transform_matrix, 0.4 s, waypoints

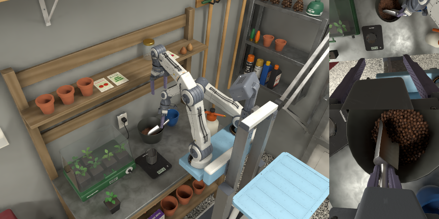R 758 69 111, -14 31 -94, 80 -52 -29, 17. L 635 185 567, 0 0 -100, 0 -100 0, 80. Camera -365 992 1521, 58 -49 -65, -65 -76 0
right matrix: 0.579 0.804 -0.138 0.758 0.797 -0.522 0.305 0.069 0.174 -0.286 -0.942 0.111; gripper: 0.017
left matrix: 1.000 0.000 0.000 0.635 0.000 -1.000 0.000 0.185 0.000 0.000 -1.000 0.567; gripper: 0.080

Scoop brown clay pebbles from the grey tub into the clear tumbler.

right matrix: 0.581 0.803 -0.136 0.758 0.796 -0.524 0.303 0.069 0.172 -0.284 -0.943 0.111; gripper: 0.000
